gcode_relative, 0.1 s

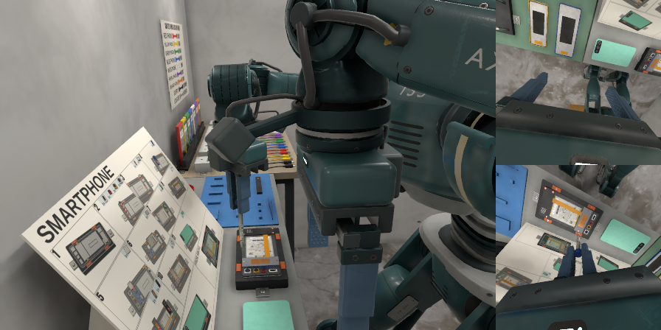R 390 20 973, 0 0 -100, -61 79 0, 13. L 301 315 1051, 0 0 -100, 0 -100 0, 110. Base. Camera 368 562 1248, 1 -94 -35, -100 1 -5

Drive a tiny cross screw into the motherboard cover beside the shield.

T1 G91 G1 X0.0 Y0.0 Z0.0 A-0.1 B0.1 C12.7 S0.2
